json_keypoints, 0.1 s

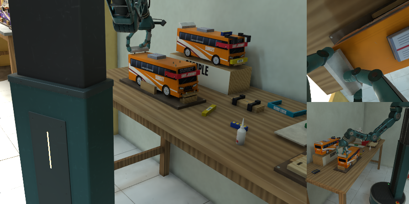R 641 198 170, 2 1 -100, -99 -12 -2, 78, tips 0 -58 152, -17 -10 135, -56 32 152. Base. Camera -679 -536 481, 83 42 -36, 46 -89 3
{"arm": {"points": [638.4, 196.3, 290.3, 689.6, 203.5, 171.4, 592.1, 192.2, 169.3], "thumb": [0.0, -57.8, 152.5], "index": [-17.4, -10.1, 135.4], "middle": [-55.6, 32.1, 151.6]}, "base": [0.0, 0.0, 0.000]}

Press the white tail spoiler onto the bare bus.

{"arm": {"points": [639.1, 197.1, 282.1, 682.0, 202.6, 162.8, 599.4, 193.0, 161.6], "thumb": [-1.0, -31.9, 148.5], "index": [-17.2, -10.0, 135.0], "middle": [-14.7, 22.2, 146.2]}}
